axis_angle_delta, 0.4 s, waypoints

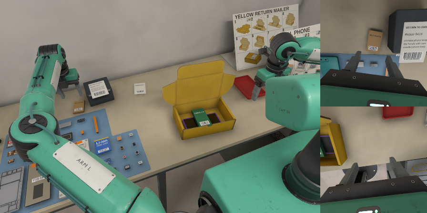R 414 -291 138, 0 0 -100, 0 -100 0, 82. L 776 433 107, 9 -1 -100, -17 -99 0, 64. Base. Camera -8 302 687, 67 -24 -70, -37 -93 -3

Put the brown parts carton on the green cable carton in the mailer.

right position: 0.0 0.0 0.0
left position: 0.0 0.2 -8.9; rotation: 0.70 -0.57 -0.43 0.2
base: 0.0 0.0 0.0
